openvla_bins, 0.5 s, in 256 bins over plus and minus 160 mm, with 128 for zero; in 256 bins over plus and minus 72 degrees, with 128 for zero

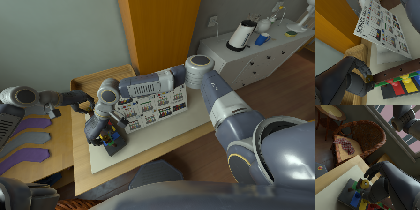R -226 139 500, 0 54 84, -75 56 -36, 34, tips 15 22 125, 24 71 126, 7 71 125, -10 40 66, -22 39 60. L -347 19 579, 0 54 84, -61 66 -43, 18, tips 20 -30 124, 23 -63 125, 7 -63 125, -10 -41 57, -22 -41 51. Base. Head -11 57. Camera 688, 0 -54 -84

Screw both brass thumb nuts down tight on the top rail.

128 128 128 128 128 128 92 128 128 128 128 128 128 128 128 128 128 128 128 128 128 128 128 128 128 129 134 137 4 127 129 128 129 127 128 128 128 129 128 127 127 128 128 128 128 128 128 128 128
